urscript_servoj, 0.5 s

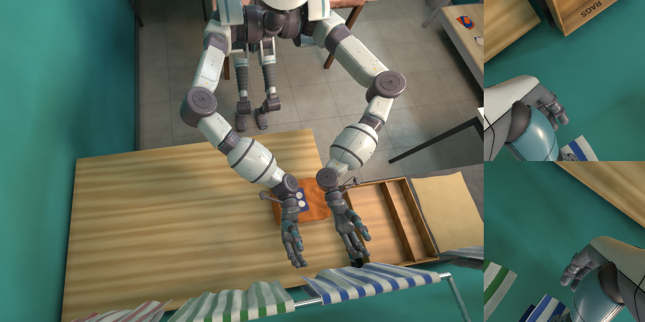R joints 136 23 -116 75 -11 -55 -59, 1099 -105 1060, 70 -1 71, 71 -1 -70, 50, tips 21 23 153, 30 93 154, 6 94 154. L joints 130 25 -106 75 -14 -53 -67, 1101 110 1070, 71 0 71, -71 -1 71, 50, tips 21 -23 153, 30 -93 155, 6 -93 155. Torso joints 266. Base. Camera 1017 -302 1814, -32 8 -94, 16 99 3
servoj([2.3653, 0.3987, -2.0314, 1.3068, -0.1996, -0.9606, -1.0288]) # right
rq_move(147) # right
set_thumb([0.021, 0.023, 0.153]) # right
set_index([0.030, 0.093, 0.154]) # right
set_middle([0.006, 0.094, 0.154]) # right
servoj([2.2760, 0.4426, -1.8466, 1.3073, -0.2393, -0.9188, -1.1714]) # left
rq_move(149) # left
set_thumb([0.021, -0.023, 0.153]) # left
set_index([0.030, -0.093, 0.155]) # left
set_middle([0.006, -0.093, 0.155]) # left
set_torso([0.266])
set_base([0.000, 0.000, 0.0000])

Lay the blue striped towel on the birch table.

servoj([2.3822, 0.3448, -2.0179, 1.1628, -0.1569, -0.8512, -1.0477]) # right
set_index([0.029, 0.093, 0.154]) # right
set_middle([0.006, 0.093, 0.154]) # right
servoj([2.2977, 0.3797, -1.8256, 1.1501, -0.1981, -0.8088, -1.1964]) # left
rq_move(148) # left
set_index([0.030, -0.093, 0.154]) # left
set_middle([0.006, -0.093, 0.154]) # left
